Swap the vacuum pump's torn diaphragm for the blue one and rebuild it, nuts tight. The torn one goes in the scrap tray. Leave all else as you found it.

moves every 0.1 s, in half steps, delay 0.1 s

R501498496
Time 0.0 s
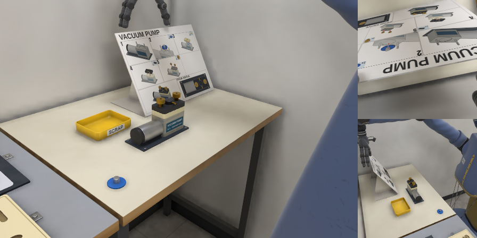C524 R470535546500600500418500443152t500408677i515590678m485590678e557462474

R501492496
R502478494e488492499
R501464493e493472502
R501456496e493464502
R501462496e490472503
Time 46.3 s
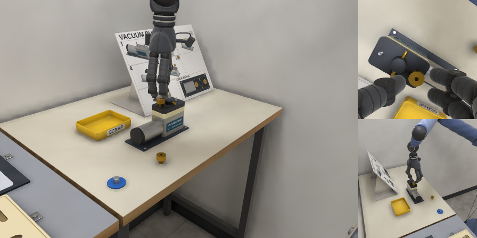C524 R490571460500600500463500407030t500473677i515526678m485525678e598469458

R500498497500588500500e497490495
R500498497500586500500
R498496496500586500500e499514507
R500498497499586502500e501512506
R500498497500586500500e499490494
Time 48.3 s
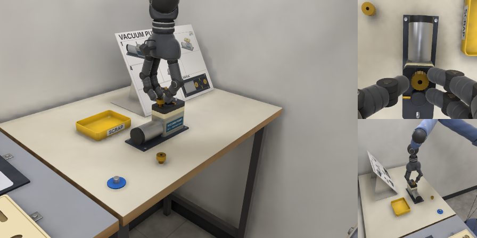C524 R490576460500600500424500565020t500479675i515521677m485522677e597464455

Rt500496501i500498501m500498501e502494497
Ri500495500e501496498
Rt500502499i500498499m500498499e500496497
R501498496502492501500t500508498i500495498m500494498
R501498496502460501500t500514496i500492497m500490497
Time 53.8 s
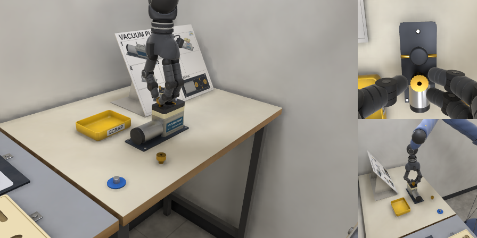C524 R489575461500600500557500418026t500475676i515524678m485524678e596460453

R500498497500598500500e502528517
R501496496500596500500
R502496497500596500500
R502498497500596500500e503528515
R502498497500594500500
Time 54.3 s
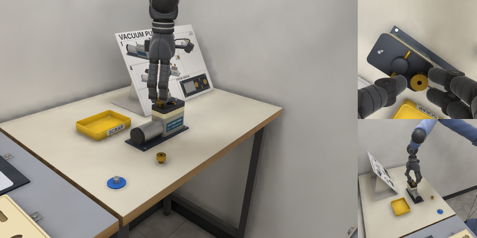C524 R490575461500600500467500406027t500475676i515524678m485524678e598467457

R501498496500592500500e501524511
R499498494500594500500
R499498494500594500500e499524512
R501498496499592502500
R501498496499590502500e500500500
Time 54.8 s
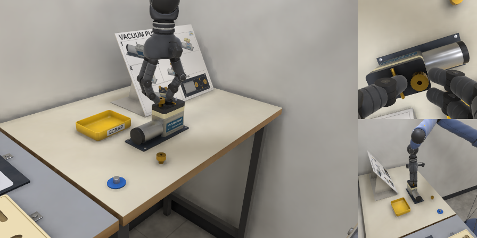C524 R490575461500600500406500467027t500475676i515524678m485524678e599473460

R501500496500588500500e495488493
R498498493500588500500t500499500i500501500
R498500493500590500500t500504499i500497499m500496499e498520509
R498500496500590500500t500503500i500497500m500496500
R498498496500560500500t500509500i500491500m500495500e499510504
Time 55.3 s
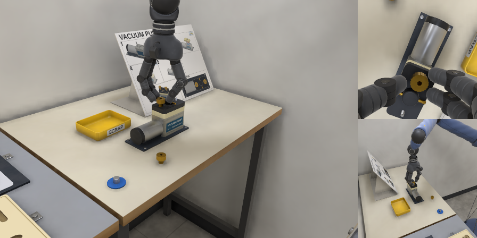C524 R490576460500600500413500550024t500476676i515523677m485522678e598474460

R501500496500522500500t500503501i500497501m500496501e501494498
R501498496t500503500i500496500m500495500
R500498497500498500500t500501500i500499500m500499500
R498500499500468500500t500507498i500493498m500495498
R501500498500430500500t500512495i500490496m500492496e501488493
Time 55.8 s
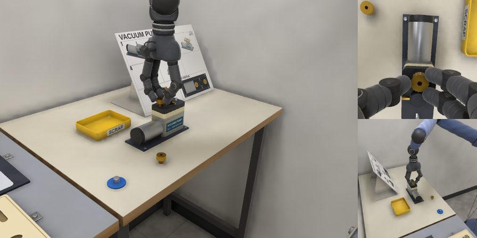C524 R490576460500600500422500562016t500480677i515519678m485518678e598472460

R501498498500410500500t500513495i500489496m500492497
R500496500500406500500t500514495i500489496m500492497e499482492
R500498500500406500500t500515494i500487495m500489496
R498496499503406500500i500486495e496480489
R498498499503406500500
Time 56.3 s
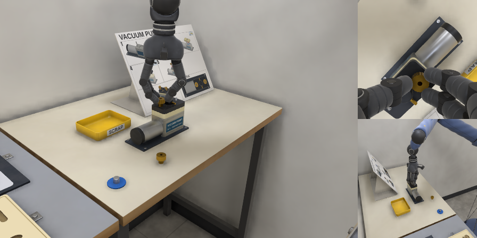C524 R491577461500600500402500482013t500482676i515518678m485517677e598466456

R498498499500406500500m500490496e494480488
R498498499500406500500
R498498499500406500500
R498498499501404498500e491478485
R497498498501402498500
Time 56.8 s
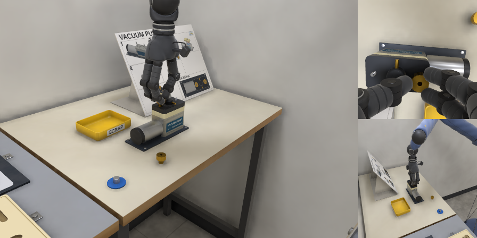C524 R490576461500600500454500411012t500482676i515518678m485516677e596459452

R498498496500402500500e491474483
R498498496500402500500
R498498496502402501500
R500498497500402500500e489476481
R500498497500404500500
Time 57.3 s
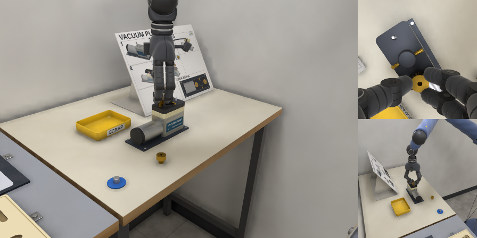C524 R489576461500600500545500411012t500482676i515518678m485516677e593451447

R499498494503404500500
R501498496503402500500e486472476
R501498496500402500500
R501498496500400500500e484474475
R501500496500398500500
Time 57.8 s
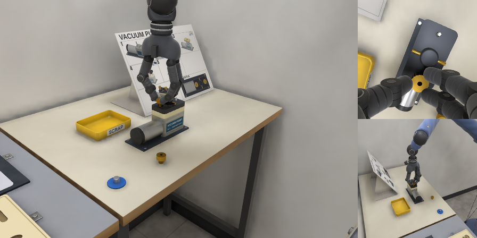C524 R489576460500600500599500483012t500482676i515518678m485516677e590443440

R501498496501398498500
R502500497501398498500e481472470
R502500497500398500500
R502498497500398500500
R502500497500398500500i500486494m500491497e479474465
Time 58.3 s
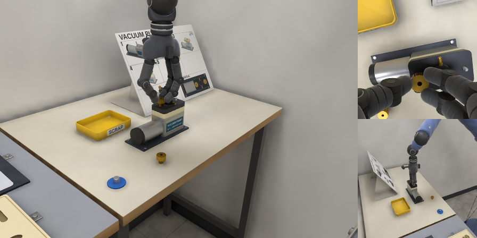C524 R489576460500600500569500572012t500482676i515518678m485516677e586435431

R502500497500402500500
R501498498500412500500e486488482
R501500498502446501500
hold
hold
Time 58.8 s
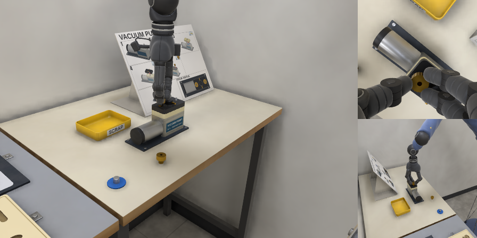C524 R490576460499600500504500600012t500482676i515517678m485516677e584430425

hold
R500498497t500508497i500493498m500496499e500512513
Rt500501500i500499500m500499500e504518521
R500496497t500498500i500501500m500501500e505518522
R500496497500508500500t500497500i500503500m500503500e509524527
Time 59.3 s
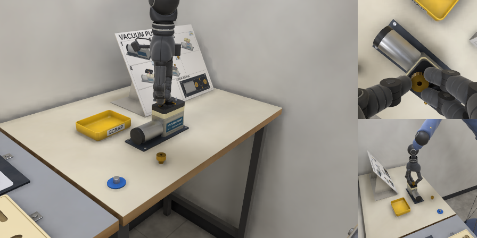C524 R490576460499600500504500600015t500480676i515519678m485517678e585432428

R497496498500544500500t500497500i500504500m500504500e524554560
R497494498500582500500t500497500m500504500e528564568
R499496502500598500500
R496496499500600500500t500498500m500502500
R497496495500598500500i500501500m500502500
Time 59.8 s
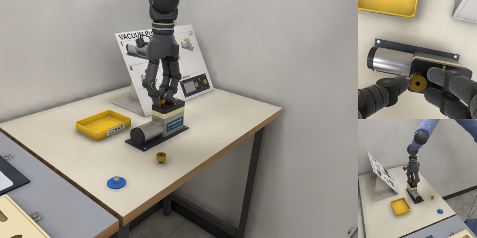C524 R489576460499600500568501573023t500476676i515522678m485521678e592444441

R497496498501598498500
R500498500500598500500t500499500i500501500m500502500e501532524
R500498500500598500500
R500498500500598500500i500501500
R497498500500598500500
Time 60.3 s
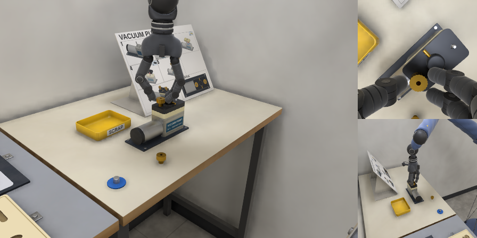C524 R489575461499600500599501487026t500475676i515524678m485524678e594452448

R500498500500596500500e501532521
R501498498500596500500
R500496497500598500500
R501498498500598500500e504530518
R503498500500598500500
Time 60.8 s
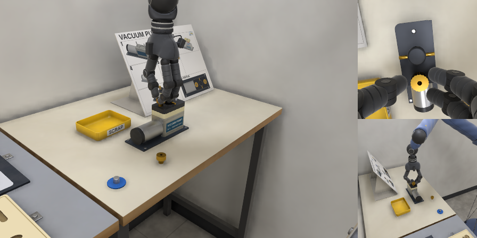C524 R489575461500600500549500413027t500475676i515524678m485524678e596460453

R502498497500598500500
R501498496500598500500e503526515
R502498497500596500500
R500496497500594500500
R502498497500594500500e502526514
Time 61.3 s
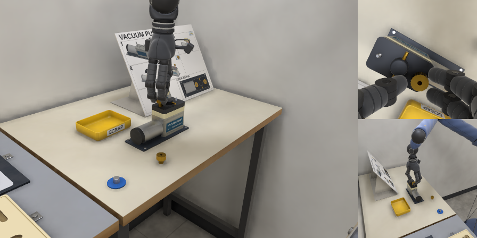C524 R490575461500600500459500409027t500475676i515524678m485524678e598467457

R501498496499594502500
R501496496499592502500
R501498496500592500500e497524510
R499498494500594500500
R501500493500592500500e497498498
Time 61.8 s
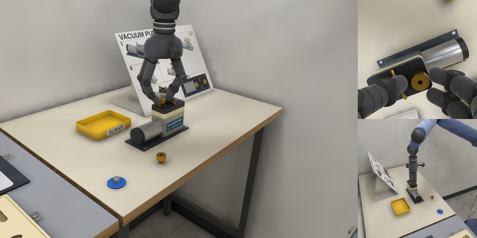C524 R490575461499600500403500475027t500475676i515524678m485524678e598473460

R501500496500588500500e498488493
R499496494499588502500i500499500
R499498494499590502500t500505499i500496499m500497500e500520510
R498502496500590500500t500504500i500496499
R498500496500560500500t500504500i500495500m500491500e495510503
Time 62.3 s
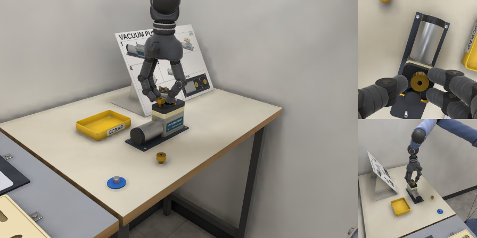C524 R490576460500600500418500557021t500478676i515521678m485522678e598474460

R500500497500522500500t500503501m500496501e500494497
Rt500499500i500496500m500496500
R499498494500498500500t500503499i500498499
R500500497500468500500t500509496i500493497m500493497
R501498498500430500500t500515495i500489496m500489496e498486493
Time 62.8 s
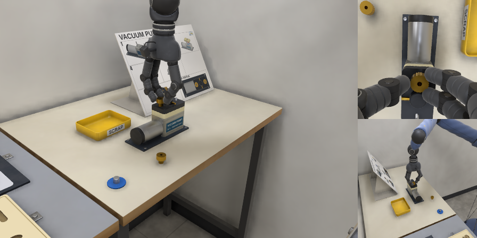C524 R490577460500600500418500557015t500480676i515518678m485517678e598473460

R501496498500410500500t500512496i500491497m500492497
R501496498501406498500t500512495i500490497m500491497
R498498499501406498500t500514494i500488496m500489496e496480489
R498496499500406500500
R498496499500406500500i500488495e496480489
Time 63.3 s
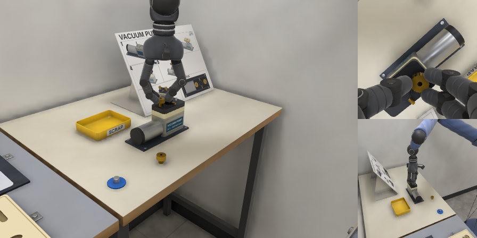C524 R490576461500600500404500473013t500482676i515518678m485516677e598466457

R498498499500406500500
R498496499501406498500e494480488
R498496499503406500500
R498498496500404500500e494476485
R500498497500402500500
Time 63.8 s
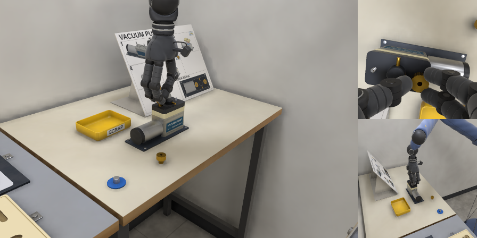C524 R490576461500600500462500407013t500482676i515518677m485516677e596459452

R500498497501402498500
R500496497501402498500e489476481
R498498496500402500500
R500498497500402500500e489474481
R500498497500402500500
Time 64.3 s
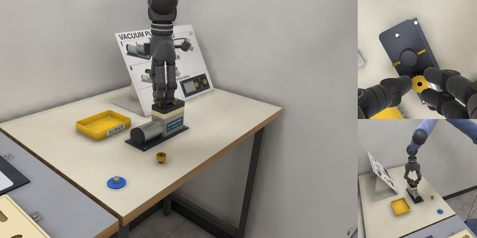C524 R489576461500600500553500415013t500482676i515518677m485516677e594452447

R500498497503402500500
R501498496502402501500e487472474
R501498496500404500500
R501498496501402498500
R501498496501398498500
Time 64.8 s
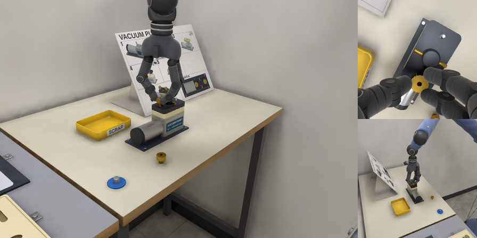C524 R489576460500600500600500493013t500481676i515518677m485516677e590443440

R501498496500398500500e482472471
R502498497500398500500
R502498497500398500500
R502498497500398500500
R502498497502398501500e479472465
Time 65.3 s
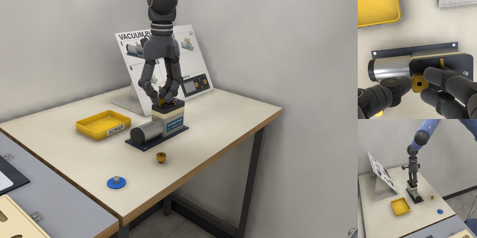C524 R489576460500600500562500579013t500481676i515517677m485515677e586435431

R502498497502402501500
R502498497500412500500e485490483
R501498498500446500500
hold
hold
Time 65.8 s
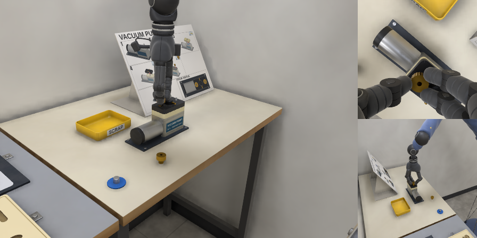C524 R490576460500600500504500600013t500481676i515518677m485515677e584430425

hold
Rt500507497i500494498m500495498e500512513
Rt500499500i500499500m500499500e505516519
R500496497t500498500i500501500m500501500e507518521
R498494496500506500500t500498500i500503500m500503500e509524527
R497494498500542500500t500497500i500504500m500504500e524552560
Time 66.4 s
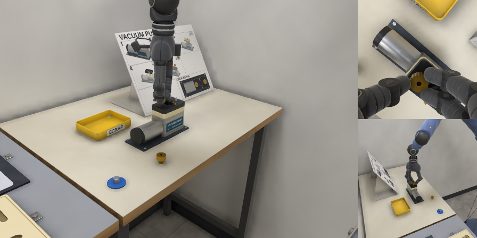C524 R490576460500600500505500600016t500479676i515519677m485516678e586433429

R497494498500582500500e528562568
R498498499500600500500t500499500m500502500
R497496498501600498500t500499500m500503500
R497496498501598498500t500499500i500501500m500503500
R497496498500598500500t500498500m500503500
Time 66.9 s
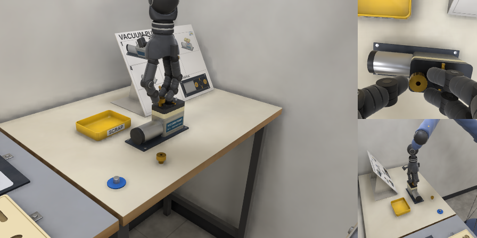C524 R489575460500600500575500566023t500476676i515522677m485521678e592445442

R498498499500598500500i500501500
R499498502500598500500e504532524
R499498502500598500500i500501501
R498496499500598500500
R501498498500596500500e504532521
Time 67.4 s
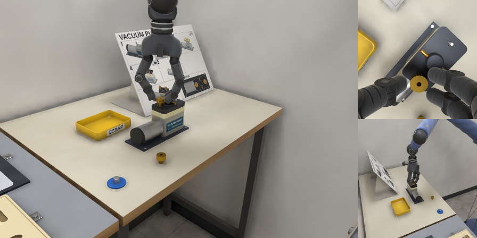C524 R489575461500600500598500478026t500475676i515524678m485524678e595454449

R501498498500596500500t500500501
R501498498500598500500
R501498498500598500500e502530520
R501498498500598500500
R501498498500598500500
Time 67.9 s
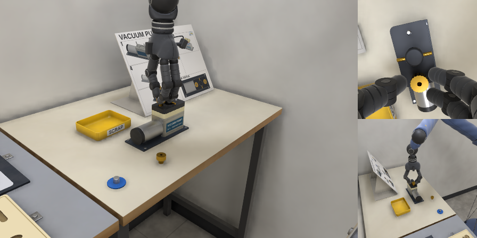C524 R490575461499600500540500408027t500475677i515524678m485524678e597462454

R502498497500598500500e502528514
R502498497500596500500
R501496496500594500500
R502498497500594500500e502524514
R501498496500594500500
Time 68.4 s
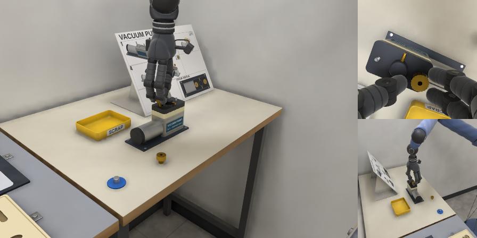C524 R490575461500600500451500413027t500475677i515524678m485524678e598468458

R501496496500592500500
R501500496499592502500e501526511
R499500494499594502500
R499498494500592500500e496500499
R499498494500588500500e495488493
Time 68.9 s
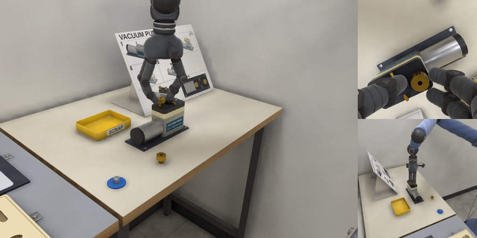C524 R490576460499600500401499484027t500475677i515524678m485524678e598472459

R498496493500586500500t500502499i500499499
R499500494499590502500t500505499i500496499m500498500e500520510
R500500497499590502500t500504500i500496500m500497501
R501500496500560500500t500504500i500496500m500496500e501512506
R501500496500524500500t500504500i500496500m500495500e497496498
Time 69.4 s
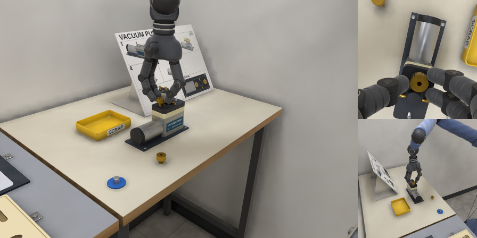C524 R490576460500600500421500561020t500478676i515521678m485522678e598474460

R498498496t500505500i500499500m500495500
R498498496500496500500t500499500m500495500
R500498497500466500500t500503499i500497499m500498499
R500498500500430500500t500510496i500492497m500494497e498486493
R500498500501412498500t500514494i500489496m500492496
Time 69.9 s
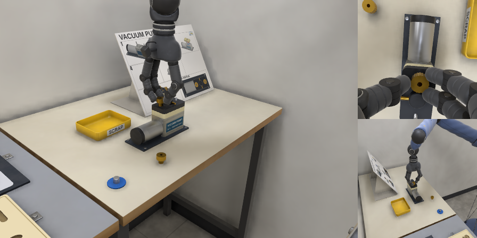C524 R490576460500600500414500551016t500480677i515519678m485517678e598471459

R500496497501406498500t500515494i500489496m500492497
R498496499500406500500t500516493i500487495m500490496e497482490
R498496499500406500500
R498496499502406501500e497478488
R498496499500406500500
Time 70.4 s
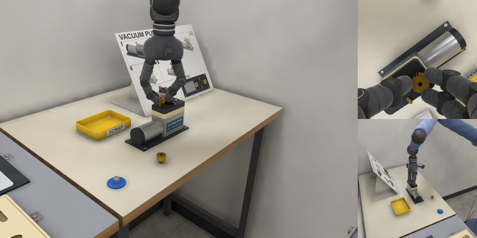C524 R490577461500600500407500464013t500482676i515518677m485516677e598465456

R500496497501406498500
R498496499501406498500e493478487
R498496496500404500500
R498496496500404500500e492476484
R500496497501402498500
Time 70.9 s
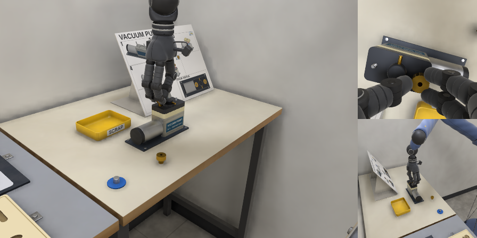C524 R490577461500600500471500404013t500482676i515518677m485516677e596458451

R498496496503402500500
R498496496502402501500e491476483
R500496497500402500500
R501496496500402500500e486474479
R501498496500402500500
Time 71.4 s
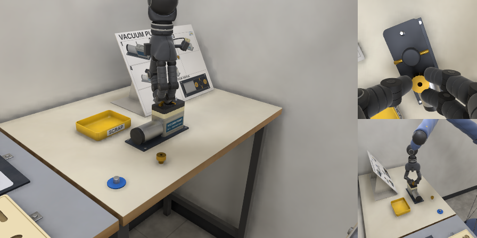C524 R489576461500600500560500420012t500482676i515518677m485516677e593450446

R501496496503402500500
R501496496503402500500e484472475
R501498496500402500500
R501498496500400500500e484474472
R502496497500398500500
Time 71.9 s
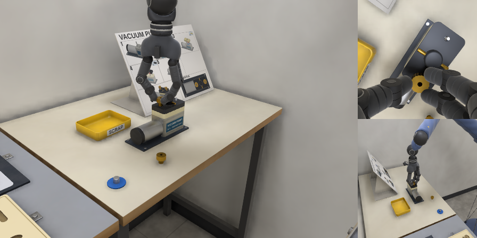C524 R489576460500600500600500502012t500482676i515518677m485516677e589441438

R502498497500398500500
R502498497500398500500e481472470
R502498497502398501500
R502498497502398501500
R503498500500402500500
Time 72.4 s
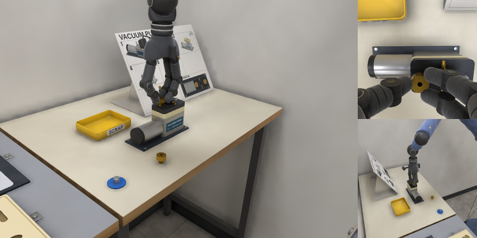C524 R489576460500600500554500584012t500482676i515518677m485516677e585433429

R501498498501412498500e482488481
R501498498500446500500
R501498498500482500500
hold
hold
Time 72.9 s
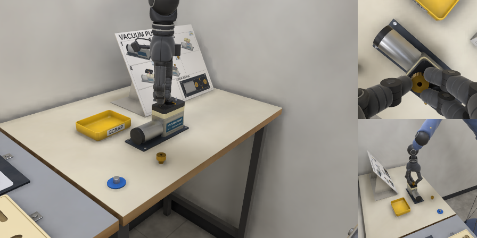C524 R490576460500600500504500600012t500482676i515518677m485515677e583430425

R498496499t500508497i500494498m500496499e500512513
Rt500499500i500499500m500499500e505516519
R500496497t500498500i500501500m500501500e507516521
R498494496500508500500t500498500i500503500m500503500e512522527
R497494498500544500500t500497500i500504500m500504500e527552559
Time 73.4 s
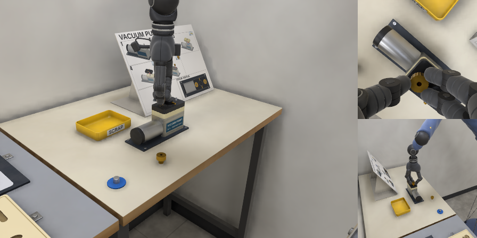C524 R490576460500600500505500600016t500479676i515519678m485517677e586433429

R497494498500582500500e531564568
R497496500500598500500m500502500
R497496498500600500500t500499500m500502500
R498498496500600500500t500498500i500501500m500503500
R498498499501598498500
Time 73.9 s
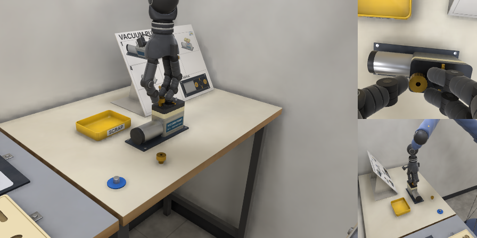C524 R489575460499600500575501566023t500476676i515523678m485521677e593446442

R497498500500598500500m500502501e499532524
R497498500500598500500i500501500
R500498500500596500500
R500498500500596500500
R501498498500598500500e504530521
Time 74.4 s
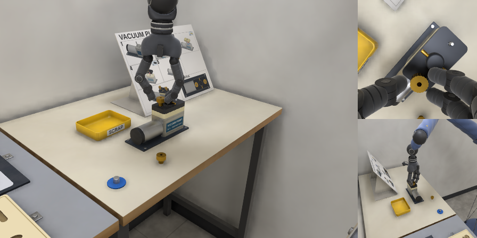C524 R489575461499600500598501479026t500475676i515524678m485524678e595455449

R501496498500598500500
R500496497500598500500
R501498498500598500500e501530518
R503498500500598500500
R501498498500596500500
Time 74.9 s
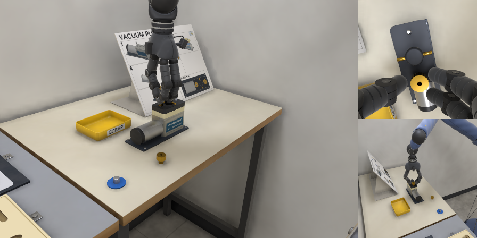C524 R490575461499600500540501408026t500475676i515524678m485524678e597462454

R502498497500596500500e500530516
R502498497500598500500
R501496496500596500500e503524512
R501498496500594500500
R501498496500592500500
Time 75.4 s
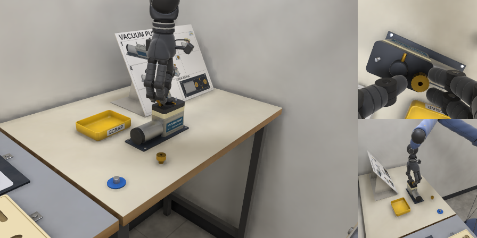C524 R490575461500600501451500413026t500475676i515524678m485524678e598468458

R501498496499592502500e503524512
R501498496499594502500
R502498494500594500500
R499500494500592500500e496500499
R499500494500588500500e495488493
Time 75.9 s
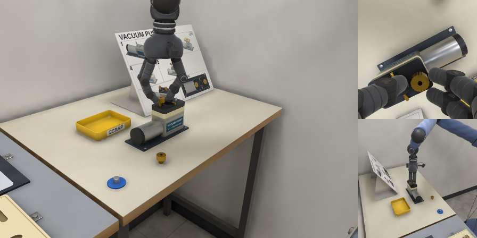C524 R491576460500600500401500484026t500475676i515524678m485524678e598472460

R499496494500586500500
R499498494499590502500t500505499i500497500m500496499e501520508
R498500496499590502500t500504500m500496500
R498500496500560500500t500504500i500495500m500495500e499510504
R500500497500522500500t500504500m500496500e497494498
